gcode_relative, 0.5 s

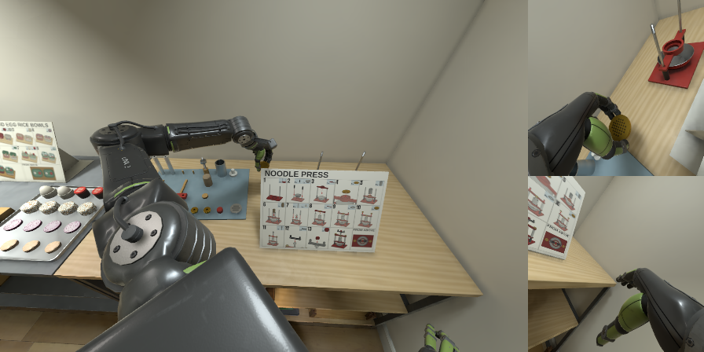R 367 -134 72, 58 0 -81, 81 -1 58, 96, tips 15 -12 123, 21 106 124, 4 106 125, -13 107 122, -28 104 102. L 424 510 192, 0 -1 -100, -94 -34 0, 45, tips 15 -15 124, 23 -75 125, 6 -75 125, -10 -42 56, -22 -41 51. Base. Head 51 43. Camera 73 67 646, 46 57 -68, 78 -63 0

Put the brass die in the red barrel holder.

T1 G91 G1 X0.3 Y0.0 Z-0.2
T2 G91 G1 X85.8 Y-59.1 Z51.0 A0.1 B0.0 C5.6 S30.9
